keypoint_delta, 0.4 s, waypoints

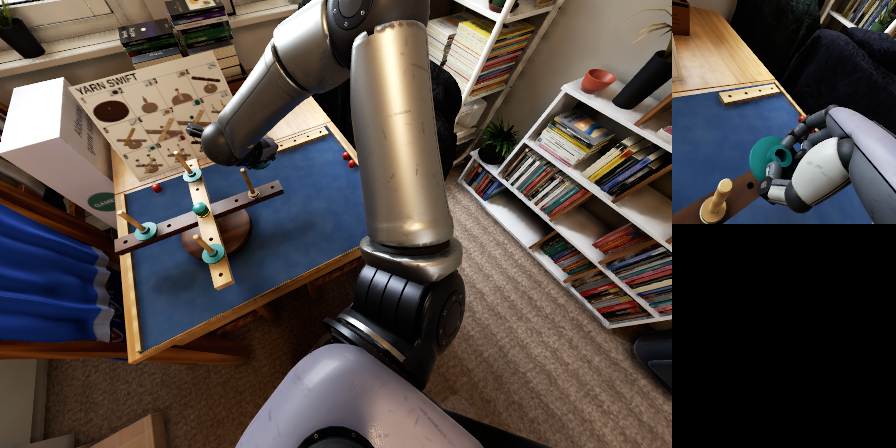R -190 441 446, -30 93 22, 59 0 81, 10, tips 15 23 91, 15 53 92, 5 38 56, -8 35 50. Base. Head -52 59. Camera 668, 0 86 51, 100 0 0

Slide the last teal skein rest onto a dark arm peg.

R462504492495499486481499483t499502499i501496499m500500501r500500501 B500500500 E500500
